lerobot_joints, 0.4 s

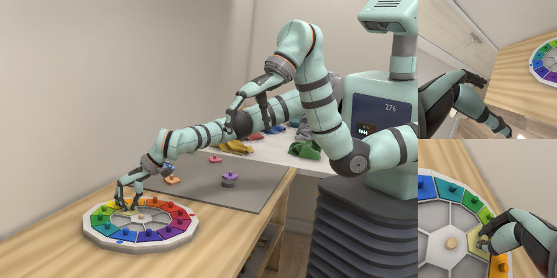R joints 64 32 -40 51 49 -76 76, 703 -276 36, 1 0 -100, 90 -43 1, 6, tips 13 29 104, 20 47 106, 6 50 105. L joints 78 -10 10 89 54 -162 81, 575 53 326, 0 0 -100, -100 0 0, 81, tips 13 10 103, 18 -89 104, 3 -89 105. Torso joints 235. Base. Camera 1074 733 504, -50 -83 -24, -87 50 8
{"right_j1.pos": 64.3, "right_j2.pos": 32.4, "right_j3.pos": -40.4, "right_j4.pos": 51.0, "right_j5.pos": 48.6, "right_j6.pos": -76.3, "right_j7.pos": 76.0, "right_grip.pos": 8, "right_thumb_x.pos": 12.8, "right_thumb_y.pos": 29.4, "right_thumb_z.pos": 104.4, "right_index_x.pos": 20.4, "right_index_y.pos": 47.1, "right_index_z.pos": 105.7, "right_middle_x.pos": 5.6, "right_middle_y.pos": 49.6, "right_middle_z.pos": 105.3, "left_j1.pos": 78.4, "left_j2.pos": -10.2, "left_j3.pos": 10.4, "left_j4.pos": 88.9, "left_j5.pos": 53.6, "left_j6.pos": -162.1, "left_j7.pos": 81.1, "left_grip.pos": 100, "left_thumb_x.pos": 12.7, "left_thumb_y.pos": 10.3, "left_thumb_z.pos": 103.3, "left_index_x.pos": 17.8, "left_index_y.pos": -89.0, "left_index_z.pos": 104.3, "left_middle_x.pos": 3.4, "left_middle_y.pos": -89.5, "left_middle_z.pos": 105.3, "t1.pos": 235.0, "forward.pos": 0.0, "left.pos": 0.0, "turn_left.pos": 0.0}

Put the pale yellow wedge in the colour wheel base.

{"right_j1.pos": 64.3, "right_j2.pos": 32.6, "right_j3.pos": -40.2, "right_j4.pos": 51.4, "right_j5.pos": 48.8, "right_j6.pos": -76.7, "right_j7.pos": 76.1, "right_grip.pos": 16, "right_thumb_x.pos": 12.8, "right_thumb_y.pos": 25.8, "right_thumb_z.pos": 104.7, "right_index_x.pos": 20.3, "right_index_y.pos": 50.7, "right_index_z.pos": 105.8, "right_middle_x.pos": 5.8, "right_middle_y.pos": 53.5, "right_middle_z.pos": 105.5, "left_j1.pos": 78.5, "left_j2.pos": -10.3, "left_j3.pos": 10.5, "left_j4.pos": 89.0, "left_j5.pos": 53.6, "left_j6.pos": -162.2, "left_j7.pos": 81.2, "left_grip.pos": 100, "left_thumb_x.pos": 12.7, "left_thumb_y.pos": 10.3, "left_thumb_z.pos": 103.3, "left_index_x.pos": 17.8, "left_index_y.pos": -89.0, "left_index_z.pos": 104.3, "left_middle_x.pos": 3.4, "left_middle_y.pos": -89.5, "left_middle_z.pos": 105.3, "t1.pos": 234.9, "forward.pos": 0.0, "left.pos": 0.1, "turn_left.pos": 0.0}
